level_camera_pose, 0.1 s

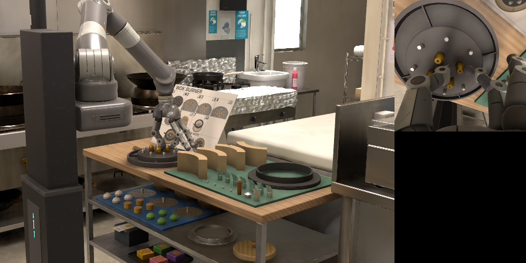R -117 562 2363, 5 100 -2, 92 -5 -39, 14, tips 0 -21 176, 30 99 175, 0 17 177, -30 103 173. Camera 632, 0 21 98, 100 -1 0
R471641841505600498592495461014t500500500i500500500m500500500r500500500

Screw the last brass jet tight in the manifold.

R471641840503600495563494423000t500508497m500488496r500504497
